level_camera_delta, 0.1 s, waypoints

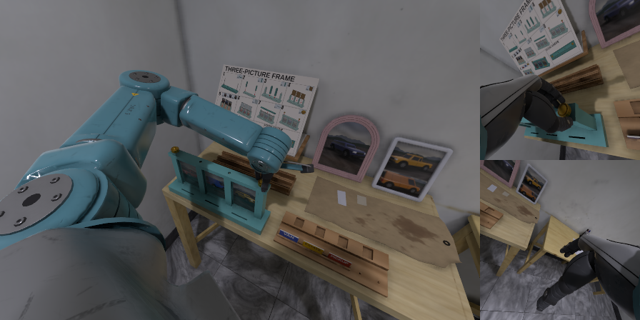R 468 323 -133, 0 100 0, 77 0 64, 96, tips 15 -12 123, 21 106 124, 4 106 125. L 67 414 402, 0 100 0, 5 0 -100, 32, tips 15 -23 124, 21 -71 125, 4 -70 125. Base. Head 51 39. Camera 606, 0 63 77, 100 0 0

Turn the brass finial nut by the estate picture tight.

R499500501t500500500i500500500m500500500 L500500500500500500498t500498500i500503500m500502500 B500500500
